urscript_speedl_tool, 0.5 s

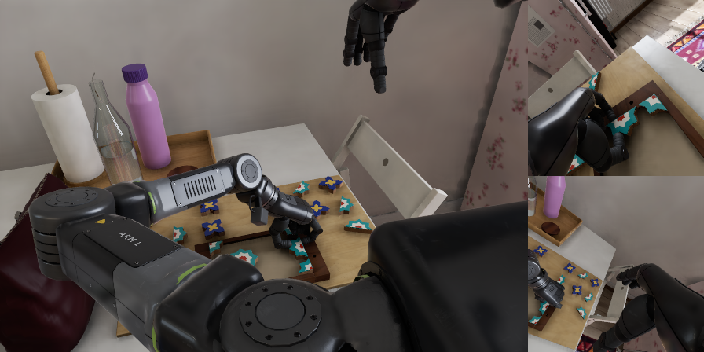R 139 212 570, 0 100 0, -15 0 99, 96, tips 15 -12 123, 21 106 124, 4 106 125, -13 107 122, -28 104 102. L 34 597 595, 1 100 -2, -98 1 -22, 11, tips 17 -29 107, 18 -64 108, 7 -45 63, -10 -42 56, -22 -42 51. Base. Camera 621, -3 57 82, 100 6 0

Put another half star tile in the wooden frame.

speedl(in_tool([0.000, 0.000, 0.000, 0.00, 0.00, 0.00]), a=5) # right
rq_move(0) # right
set_thumb([0.000, 0.000, 0.000]) # right
set_index([0.000, 0.000, 0.000]) # right
set_middle([0.000, 0.000, 0.000]) # right
set_ring([0.000, 0.000, 0.000]) # right
set_little([0.000, 0.000, 0.000]) # right
speedl(in_tool([0.000, 0.000, 0.000, 0.00, 0.00, 0.00]), a=5) # left
rq_move(212) # left
set_thumb([0.000, 0.006, 0.000]) # left
set_index([-0.002, -0.008, -0.001]) # left
set_middle([0.000, 0.003, 0.014]) # left
set_ring([0.001, 0.003, 0.009]) # left
set_little([-0.002, 0.001, 0.008]) # left
set_base([0.000, 0.000, 0.000])
